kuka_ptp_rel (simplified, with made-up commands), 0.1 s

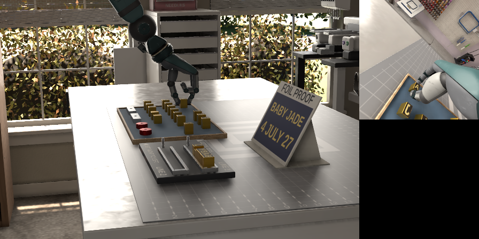R joints 90 85 62 -4 0, 77 -681 34, 0 0 -100, 0 -100 0, 8, tips 15 30 124, 16 61 125, 6 44 74. Torso joints 969. Base. Camera -1566 -368 348, 96 -18 -22, -18 -98 -2

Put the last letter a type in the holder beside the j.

PTP_REL {A1 0.08, A2 -0.18, A3 0.27, A4 -0.09, A5 -0.06}
GRIP(0.0)
SET_thumb({thumb_x 0.1, thumb_y 1.9, thumb_z -1.5})
SET_index({index_x 0.9, index_y -0.7, index_z -0.8})
